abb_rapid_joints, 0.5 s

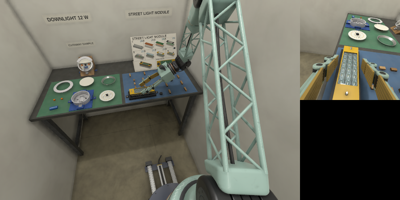R joints 14 56 102 64 64 24, 793 86 74, 1 83 -55, 100 -1 0, 74. Torso joints 147. Camera 57 193 755, 65 -14 -74, -21 -98 0
MoveAbsJ [14.4,56.1,101.6,64.0,64.0,23.9], vmax, fine, tool0;
g_MoveTo 73.8;
Set_torso [147.2];

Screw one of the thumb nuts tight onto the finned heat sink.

MoveAbsJ [13.4,53.9,95.7,51.8,65.1,31.2], vmax, fine, tool0;
g_MoveTo 40.4;
